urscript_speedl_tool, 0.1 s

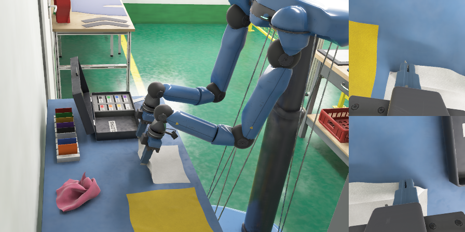R -77 1001 1561, -28 96 -7, -22 1 97, 2. L -42 1001 1366, -28 96 -6, -23 0 97, 2. Base. Camera 1102, 4 50 87, 100 -8 0

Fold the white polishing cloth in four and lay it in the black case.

speedl(in_tool([-0.092, -0.007, -0.092, -0.03, 0.33, -0.01]), a=5) # right
rq_move(255) # right
speedl(in_tool([-0.092, -0.003, -0.091, -0.02, 0.32, -0.01]), a=5) # left
rq_move(255) # left
set_base([0.000, 0.000, 0.00])
